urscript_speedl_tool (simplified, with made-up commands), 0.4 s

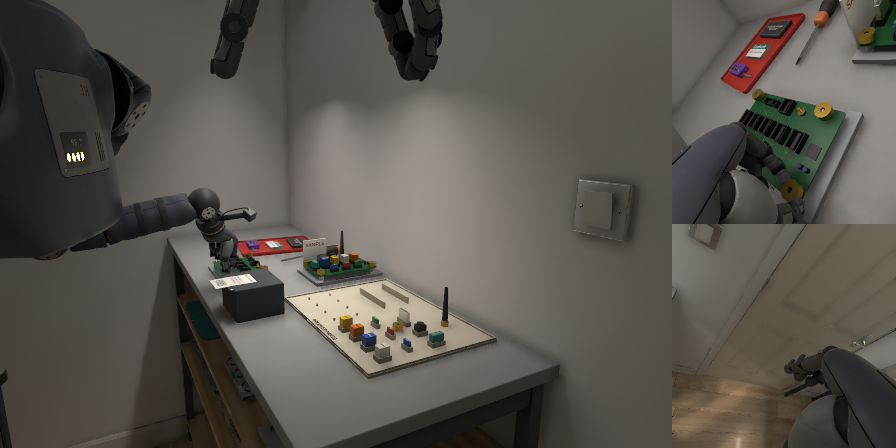R -10 -40 303, 0 100 0, 100 0 6, 96, tips 15 -12 123, 21 106 124, 4 106 125, -13 107 122, -28 104 102. L -277 372 1124, 0 100 -1, -9 -1 -100, 7, tips 17 -31 124, 16 -61 124, 6 -44 67, -9 -40 59, -21 -40 54. Base. Camera 414, 0 21 98, 100 0 0

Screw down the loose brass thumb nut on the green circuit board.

right: speedl(in_tool([0.000, 0.000, 0.000, 0.00, 0.00, 0.00]), a=5)
right: rq_move(0)
right: set_thumb([0.000, 0.000, 0.000])
right: set_index([0.000, 0.000, 0.000])
right: set_middle([0.000, 0.000, 0.000])
right: set_ring([0.000, 0.000, 0.000])
right: set_little([0.000, 0.000, 0.000])
left: speedl(in_tool([0.002, 0.001, -0.001, 0.00, 0.01, 1.34]), a=5)
left: rq_move(255)
left: set_thumb([0.003, 0.021, 0.007])
left: set_index([-0.001, -0.012, 0.004])
left: set_middle([0.000, 0.000, -0.002])
left: set_ring([-0.001, -0.001, -0.003])
left: set_little([0.000, 0.000, 0.000])
set_base([0.000, 0.000, 0.000])
